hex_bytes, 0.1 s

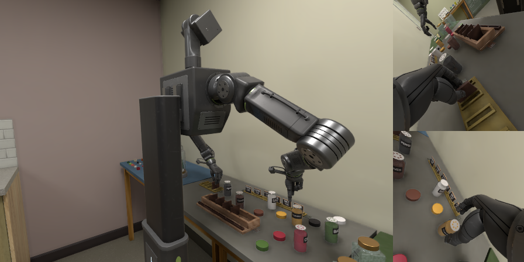R 383 384 866, 0 100 0, 44 0 90, 58, tips 13 4 105, 20 74 106, 5 75 105, -8 34 56, -18 33 50. L 104 474 1304, 3 100 -5, -54 6 84, 0, tips 13 -33 103, 19 -45 105, 6 -45 105, -8 -34 52, -15 -29 52. Base. Camera 1341, 0 11 99, 100 3 0

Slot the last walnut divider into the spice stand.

8008008008008008004768008008008008008008008008008008008008008008007FF7F77B0800800800FE3800800800800800800800800800800800800800800800800800800
